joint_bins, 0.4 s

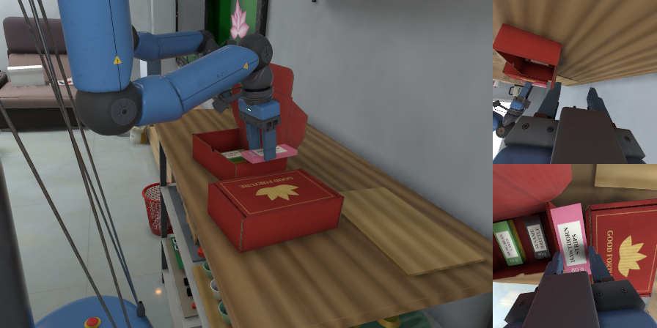R joints -11 -4 113 -2 -98 10, 442 -157 119, 20 -1 -98, -1 -100 1, 49. L joints 18 24 69 50 -97 89, 591 204 157, 16 -75 -64, 98 21 0, 52. Torso joints 751. Base. Camera -57 -802 431, 53 75 -39, 83 -55 7

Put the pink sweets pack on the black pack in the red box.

80 147 101 119 133 174 126 128 128 129 128 128 128 141 128 128 128 128
